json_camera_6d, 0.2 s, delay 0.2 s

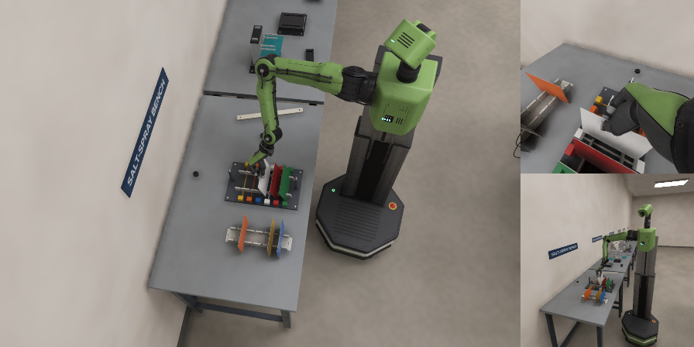R 4 11 1945, 27 79 55, -94 10 32, 0, tips 15 42 124, 21 54 125, 4 54 125, -12 51 122. Base. Camera 1881, -8 -45 -89
{"arm": {"position": [0.004, 0.011, 1.945], "rotation": [-0.197, 0.609, -0.768, -0.941, 0.102, 0.322], "gripper": 0.000, "thumb": [0.015, 0.042, 0.124], "index": [0.021, 0.054, 0.125], "middle": [0.004, 0.054, 0.125], "ring": [-0.012, 0.051, 0.122]}, "base": [0.000, 0.000, 0.000]}

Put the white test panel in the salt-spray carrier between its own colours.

{"arm": {"position": [0.004, 0.010, 1.949], "rotation": [-0.195, 0.611, -0.767, -0.944, 0.096, 0.316], "gripper": 0.000, "thumb": [0.016, 0.053, 0.120], "index": [0.020, 0.048, 0.123], "middle": [0.004, 0.053, 0.125], "ring": [-0.013, 0.049, 0.121]}, "base": [0.000, 0.000, 0.000]}
